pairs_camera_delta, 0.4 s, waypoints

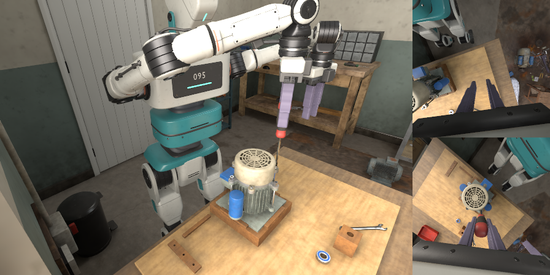R 205 -48 616, 2 87 49, 26 -47 84, 29. L 360 -83 800, 2 87 49, 83 -29 48, 30. Base. Camera 597, -2 -87 -49

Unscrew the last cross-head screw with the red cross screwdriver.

R: position x=-1 y=-28 z=-16 rotation rx=+0.7 ry=+22.1 rz=+12.3 grip=-28 | L: position x=+0 y=+0 z=+0
